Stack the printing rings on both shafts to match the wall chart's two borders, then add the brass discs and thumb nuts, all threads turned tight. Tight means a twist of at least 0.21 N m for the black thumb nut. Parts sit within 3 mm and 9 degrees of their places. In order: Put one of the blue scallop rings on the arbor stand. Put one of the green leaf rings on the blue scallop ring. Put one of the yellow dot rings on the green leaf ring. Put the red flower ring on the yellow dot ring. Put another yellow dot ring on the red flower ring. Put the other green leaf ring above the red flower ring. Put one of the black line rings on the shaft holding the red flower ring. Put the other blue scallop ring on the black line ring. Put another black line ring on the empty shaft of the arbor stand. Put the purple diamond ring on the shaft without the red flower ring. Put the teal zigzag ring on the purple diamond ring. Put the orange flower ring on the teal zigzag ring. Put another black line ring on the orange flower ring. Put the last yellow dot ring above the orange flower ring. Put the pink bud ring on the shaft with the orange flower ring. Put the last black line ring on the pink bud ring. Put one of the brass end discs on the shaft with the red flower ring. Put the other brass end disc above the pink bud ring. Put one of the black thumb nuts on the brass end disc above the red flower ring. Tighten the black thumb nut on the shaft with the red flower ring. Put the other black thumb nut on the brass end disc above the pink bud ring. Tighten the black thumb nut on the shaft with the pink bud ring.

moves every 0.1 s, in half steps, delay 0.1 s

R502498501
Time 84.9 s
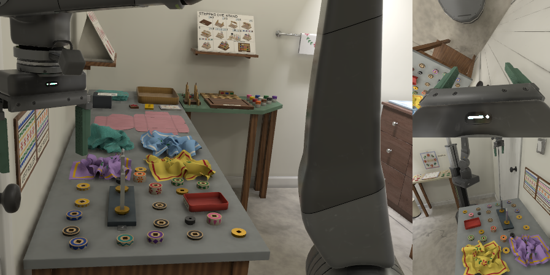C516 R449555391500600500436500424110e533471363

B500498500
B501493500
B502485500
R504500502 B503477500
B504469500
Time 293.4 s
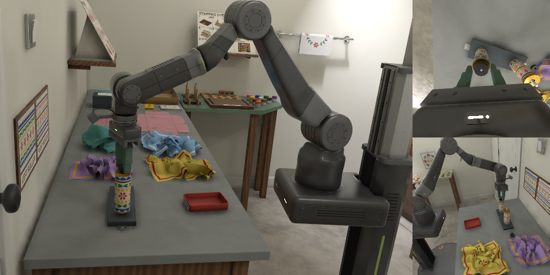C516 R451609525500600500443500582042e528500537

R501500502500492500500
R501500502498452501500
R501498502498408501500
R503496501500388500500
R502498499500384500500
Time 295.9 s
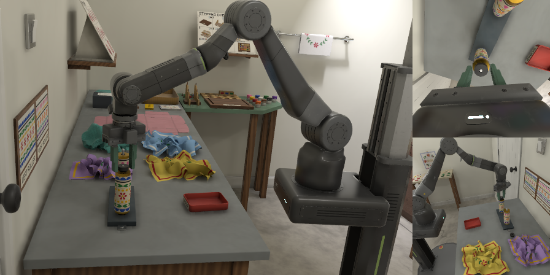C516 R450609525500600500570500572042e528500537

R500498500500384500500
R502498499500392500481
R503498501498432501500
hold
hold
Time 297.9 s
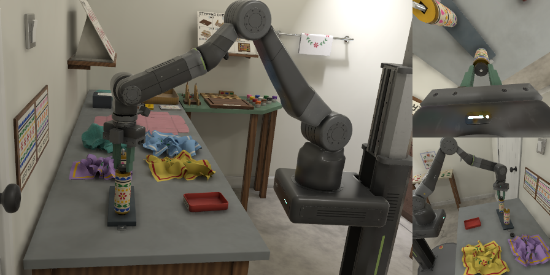C516 R450609525500600500586500449031e528500537

R503498501500614500500
R503498501500614500500
R501498502500614500500
R501498502500614500500
R501498502500614500500
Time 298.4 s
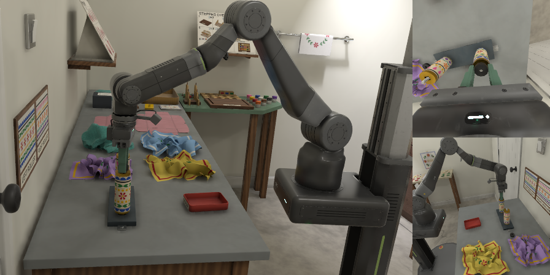C516 R450609525500600500495500400031e528500537

R503498501500614500500
R503498501500614500500
R503498501500614500500
R503498501500614500500
R503498501500616500500
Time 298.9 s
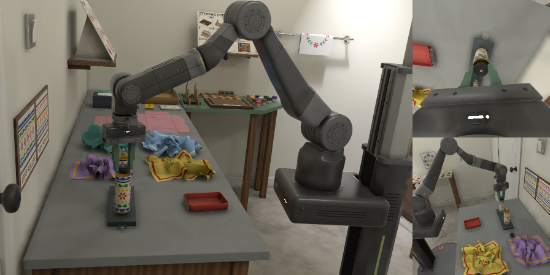C516 R450609525500600500410500457031e528500537

R503498501500616500500
R503498501500610500500
R503498501500586500500
R503498501500562500500
R503498501500550500500
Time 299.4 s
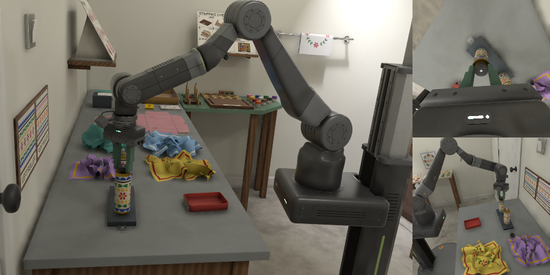C516 R450609525500600500413500549031e528500537

R503498501500548500500
R503498501500550500500
R503498501500546500500
R503498501500528500500
hold
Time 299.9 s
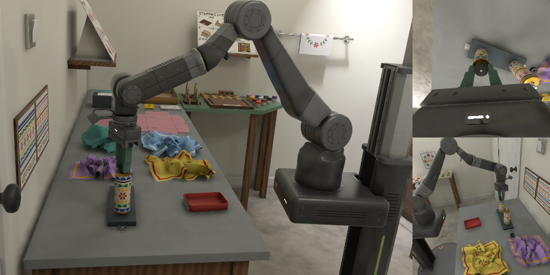C516 R450609525500600500442500581031e528500537

hold
R503498501500500500511
hold
hold
hold
R501498502500492500500
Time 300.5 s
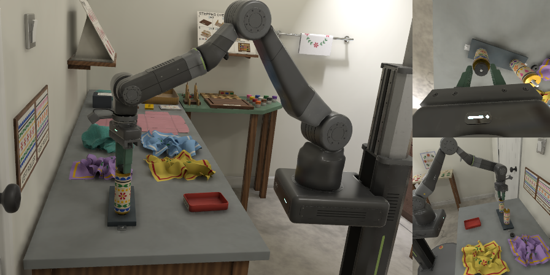C516 R450609525500600500443500582042e528500537

R501498502500452500500
R501500502500408500500
R502500499500388500500
R502498499500386500500
R503498501500386500500
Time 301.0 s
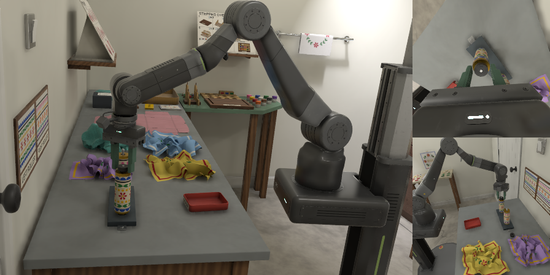C516 R450609524500600500404500527042e528501537

R501498502500384500500
R501498502500384500500
R503498501500386500500
R503498501498386501500
R503498501498386501500
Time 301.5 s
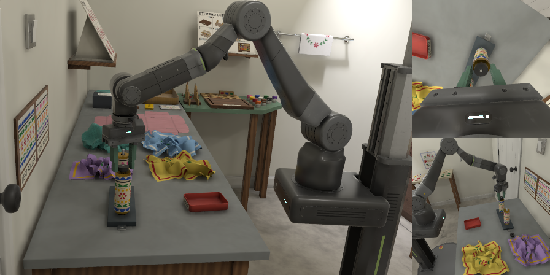C516 R450609525500600500431500427042e528501537

R503498501500386500500
R503498501500392500482
R501498502500434500500
R501498502500478500500
hold
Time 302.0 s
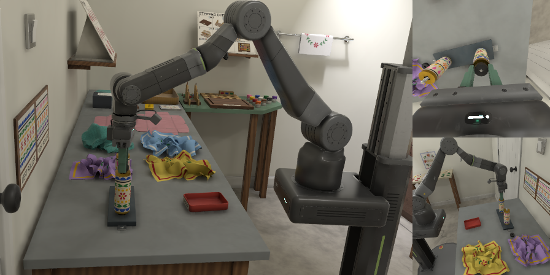C516 R450609525500600500508500400031e528500537

R503498501500504500500
R503498501500522500500
R503498501500542500490
R503498501500552500500
R503498501500554500500
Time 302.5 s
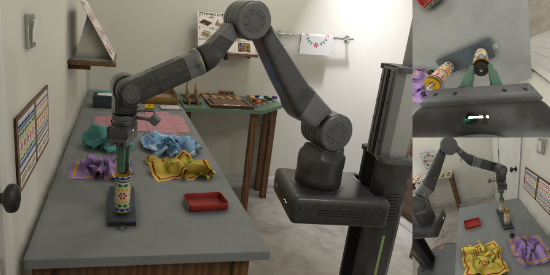C516 R450609525500600500487500401031e528500537

R503498501500552500500
R503498501500552500500
R503498501500552500500
R503498501500552500500
R503498501500552500500
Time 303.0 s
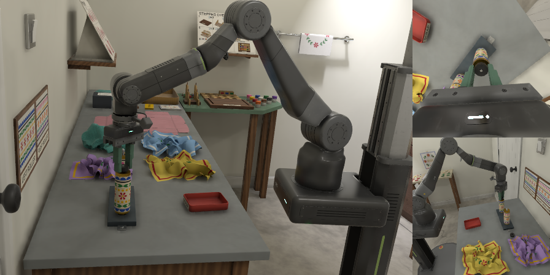C516 R450609525500600500441500419031e528500537

R503498501500554500500
R503498501500554500500
R501498502500552500500
R501500502500554500500
R503500501500552500500
